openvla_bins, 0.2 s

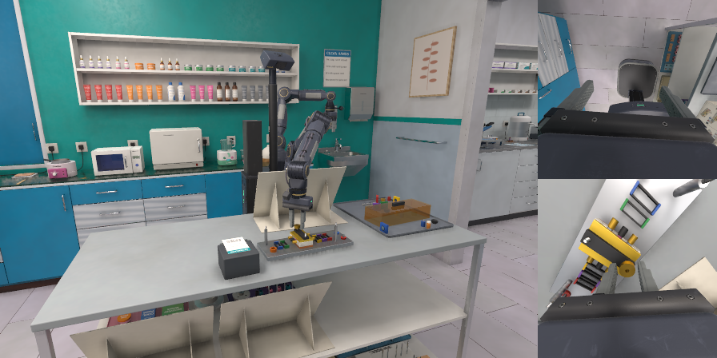R 113 184 1190, 1 97 23, -88 -10 46, 33. L 419 -342 2056, 1 97 23, 26 22 -94, 110. Base. Camera 537, -1 -97 -23

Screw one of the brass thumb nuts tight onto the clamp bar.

128 128 128 127 46 108 78 128 128 128 128 128 128 255 128 128 128
